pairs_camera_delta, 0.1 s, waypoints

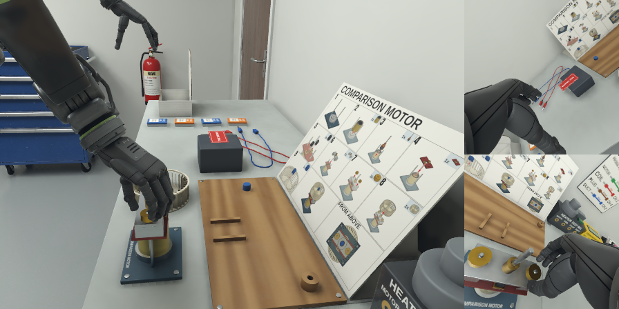R -133 82 515, -4 92 40, 97 12 -19, 32, tips 12 17 104, 18 61 106, 3 61 105, -10 62 102, -23 63 92. L -266 -300 908, -4 92 40, -99 3 -16, 81, tips 13 10 103, 18 -89 104, 3 -90 105, -11 -90 102, -24 -88 86. Base. Camera 1266, 4 -92 -40

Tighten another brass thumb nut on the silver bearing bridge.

R: position x=+0 y=-10 z=-2 rotation rx=+0.7 ry=-14.4 rz=-6.3 thumb thumb_x=+0 thumb_y=+0 thumb_z=+0 index index_x=+0 index_y=+0 index_z=+0 middle middle_x=+0 middle_y=+0 middle_z=+0 ring ring_x=+0 ring_y=-1 ring_z=+0 little little_x=+0 little_y=+0 little_z=+0 | L: position x=+0 y=+0 z=+0 rotation rx=+0.1 ry=+0.0 rz=+0.0 | base forward=+0 left=+0 turn_left=+0.0
